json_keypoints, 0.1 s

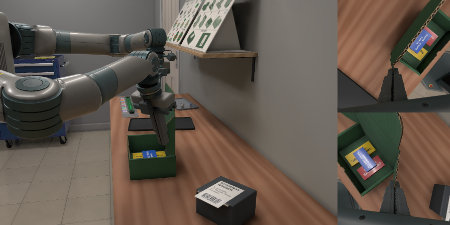R 658 50 951, 15 28 -95, 89 -46 0, 2. L 578 332 992, 0 0 -100, -44 -90 0, 2. Base. Camera 832 -852 1298, -16 95 -27, 99 17 -1
{"right": {"points": [640.2, 16.3, 1064.5, 648.1, 55.5, 950.8, 667.9, 45.4, 950.9]}, "left": {"points": [578.0, 331.1, 1111.9, 573.1, 321.7, 991.9, 582.8, 341.4, 992.0]}, "base": [0.0, 0.0, 0.000]}

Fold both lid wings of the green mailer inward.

{"right": {"points": [602.4, 48.7, 1061.3, 628.5, 79.2, 947.7, 640.2, 62.9, 947.8]}, "left": {"points": [570.9, 308.6, 1109.7, 571.2, 298.5, 989.7, 570.9, 319.0, 989.7]}, "base": [0.1, 0.0, 0.000]}
